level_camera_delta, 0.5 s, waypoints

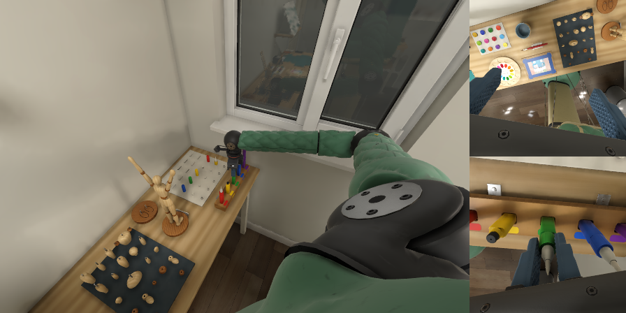R -2 752 668, 0 100 0, 13 0 99, 19. L -547 101 136, 0 100 0, 80 0 60, 110. Base. Head -37 43. Camera 1652, 0 69 72, 100 0 0

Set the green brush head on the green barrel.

R501501500500563499481 L500500500500500500500 B500500500
